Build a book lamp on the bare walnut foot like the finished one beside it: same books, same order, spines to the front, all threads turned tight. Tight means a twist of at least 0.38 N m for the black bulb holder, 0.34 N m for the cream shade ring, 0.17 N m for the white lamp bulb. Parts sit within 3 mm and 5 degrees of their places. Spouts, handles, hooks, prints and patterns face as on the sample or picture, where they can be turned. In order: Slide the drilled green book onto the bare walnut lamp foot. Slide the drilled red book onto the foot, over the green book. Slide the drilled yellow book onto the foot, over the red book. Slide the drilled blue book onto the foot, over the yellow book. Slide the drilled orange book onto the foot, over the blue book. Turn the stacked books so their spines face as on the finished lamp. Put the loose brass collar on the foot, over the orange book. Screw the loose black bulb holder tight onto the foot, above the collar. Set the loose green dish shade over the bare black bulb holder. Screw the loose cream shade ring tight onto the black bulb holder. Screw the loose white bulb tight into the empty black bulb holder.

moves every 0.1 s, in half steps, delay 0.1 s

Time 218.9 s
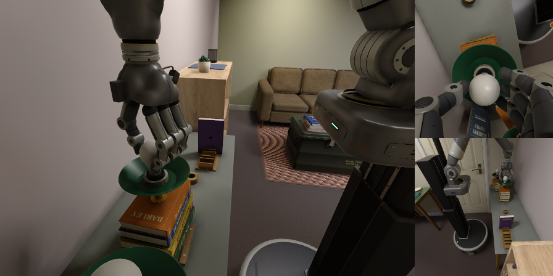C528 R473554337500600500588500453050t500463676i530532678m500537679r470533678e548427368

Rt500509497i500498499m500491497r500499499
Rt500518494i500494498m500485496r500494498
Rt500524492i500490497m500481495r500490497
R500498502500522500500t500521493
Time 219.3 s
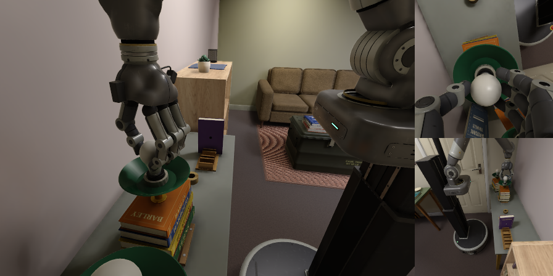C528 R473555338500600500589500455048t500467675i530527677m500538679r470528677e547427368

R502498502500552500500t500523492i500492498m500475494r500492498
R504498501500578500500m500474494
R504498501500596500500
R504498501500604500500r500494499e509494467
